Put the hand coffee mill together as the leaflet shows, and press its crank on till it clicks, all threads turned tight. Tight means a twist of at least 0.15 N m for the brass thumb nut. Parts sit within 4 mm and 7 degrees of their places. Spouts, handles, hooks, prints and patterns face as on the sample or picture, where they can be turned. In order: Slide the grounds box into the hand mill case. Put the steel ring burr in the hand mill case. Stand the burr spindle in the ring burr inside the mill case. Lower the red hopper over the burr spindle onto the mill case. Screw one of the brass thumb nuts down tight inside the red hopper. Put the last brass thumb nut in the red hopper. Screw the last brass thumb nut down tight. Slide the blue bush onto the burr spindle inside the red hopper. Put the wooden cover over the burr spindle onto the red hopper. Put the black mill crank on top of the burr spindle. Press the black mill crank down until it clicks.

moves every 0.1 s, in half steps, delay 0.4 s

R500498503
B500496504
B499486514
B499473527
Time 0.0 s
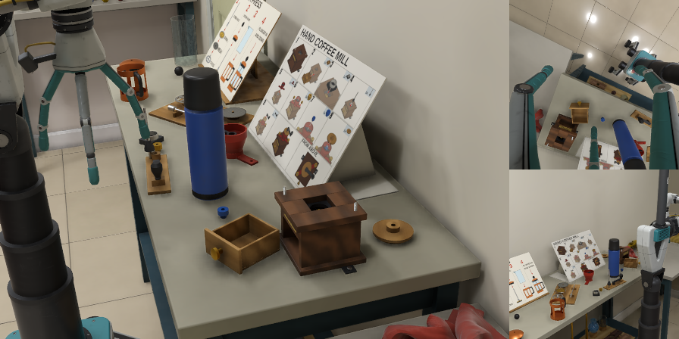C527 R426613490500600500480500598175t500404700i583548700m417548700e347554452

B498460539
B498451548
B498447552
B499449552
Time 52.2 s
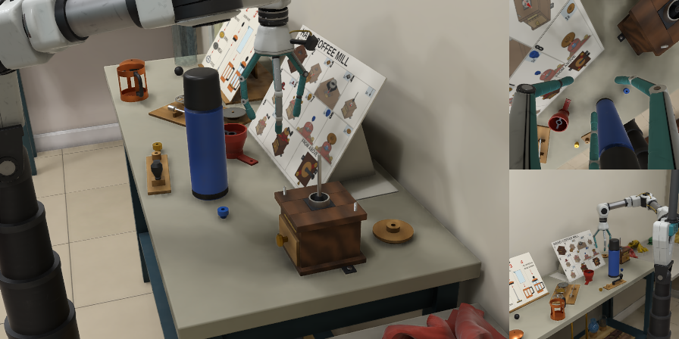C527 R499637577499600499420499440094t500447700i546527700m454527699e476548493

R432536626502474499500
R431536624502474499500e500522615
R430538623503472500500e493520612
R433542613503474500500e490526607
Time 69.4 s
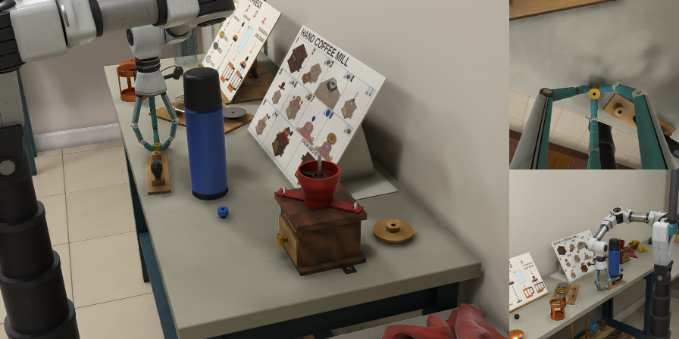C527 R426677632500600500520500402022t500483699i515509699m485509699e468568563

R506440498
R519410492
R541394481
R569396469
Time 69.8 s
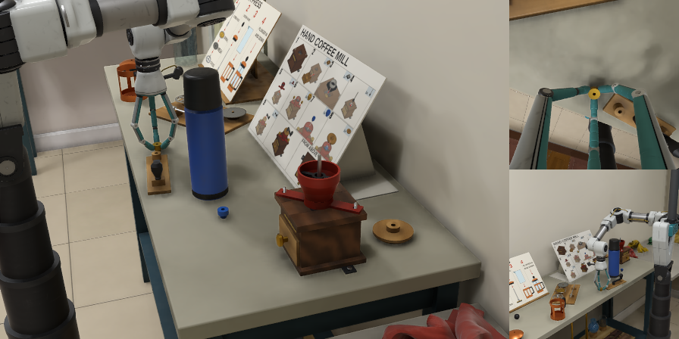C527 R426676632500600500520500402018t500485698i513508698m487508698e468568563

R592414457
R613438448
R622456444498498501500e531478398
R628466442
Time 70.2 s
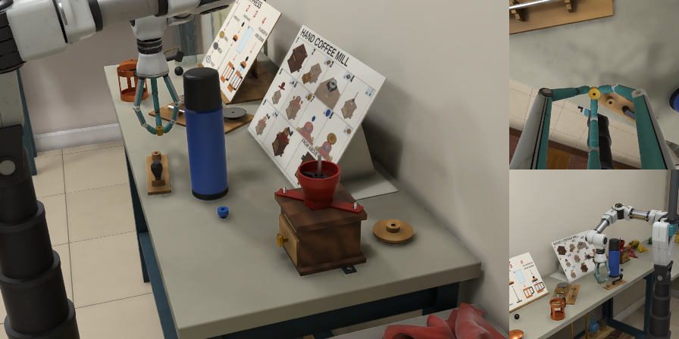C527 R432661630500600500520500402018t500485698i513508698m487508698e471559556

R628468442
R627470440
R627470438
R626470436
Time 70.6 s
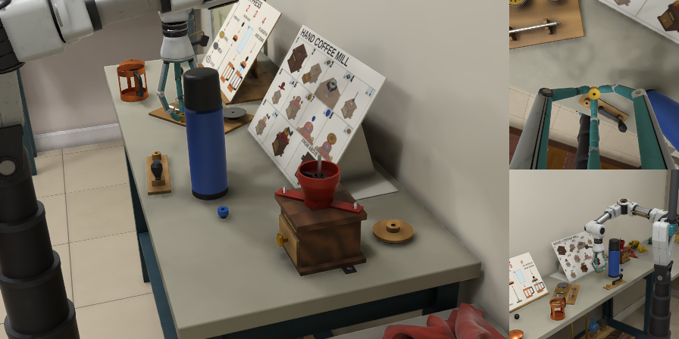C527 R448653622500600500520500402018t500485698i513508698m487508698e475555543

R623468431
R618468425m523489491
R613468418500498497500e499492415
R608468410
